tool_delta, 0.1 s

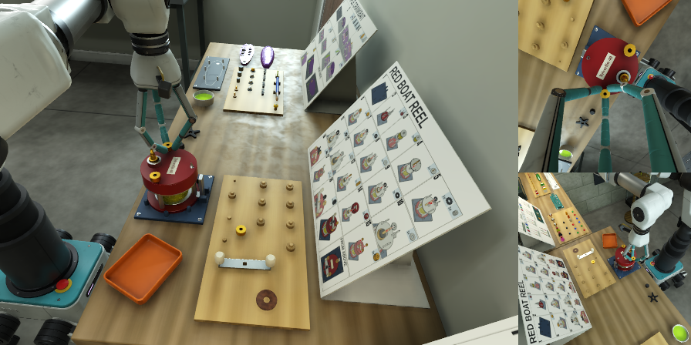R -166 418 524, 0 100 0, -99 0 10, 14, tips 0 -12 199, 12 4 199, -12 9 199. Base. Camera 530, 4 68 73, 100 -6 0

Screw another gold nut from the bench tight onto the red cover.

R501501500500500577486t500506498i489499497m510492496 B500500500
